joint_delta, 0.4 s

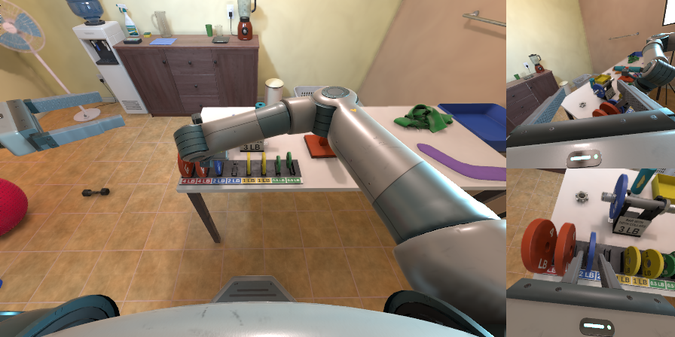R joints 87 -2 -96 107 -128 96 108, 574 137 99, 58 0 -82, 1 -100 0, 36. L joints -1 58 35 131 -79 56 -16, 510 358 349, 72 -67 -16, -69 -72 -6, 128. Torso joints 658. Base. Camera 131 2 573, 64 -1 -77, -1 -100 0

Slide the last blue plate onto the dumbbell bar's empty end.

R496502496497494494498500 B500500500
